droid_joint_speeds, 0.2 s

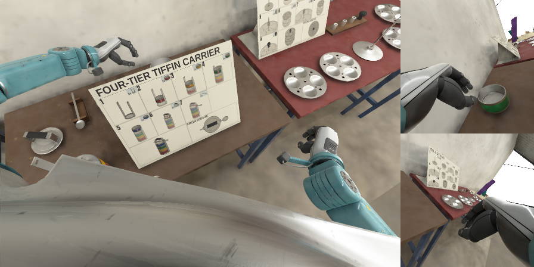R joints -6 40 -34 135 -29 -77 82, 386 -240 132, 41 3 -91, 82 -45 35, 13, tips 15 33 124, 21 61 125, 5 60 125. L joints 46 61 -65 68 -10 18 99, 583 394 135, 39 -41 -83, -88 9 -46, 19, tips 15 -30 125, 21 -63 126, 4 -63 125. Torso joints 384. Base. Camera 104 15 619, 43 10 -90, 23 -97 0

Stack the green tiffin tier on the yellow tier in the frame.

[0.00, 0.00, 0.00, 0.00, 0.00, 0.00, 0.00, 0.87, 0.000, 0.000, 0.000, 0.000, 0.000, 0.000, 0.000, 0.000, 0.000, 0.63, -0.38, -0.83, -0.12, -0.50, -0.36, 0.24, 0.81, 0.000, 0.000, 0.000, 0.000, 0.000, 0.000, 0.000, 0.000, 0.000, 0.000, 0.000, 0.000, 0.00]
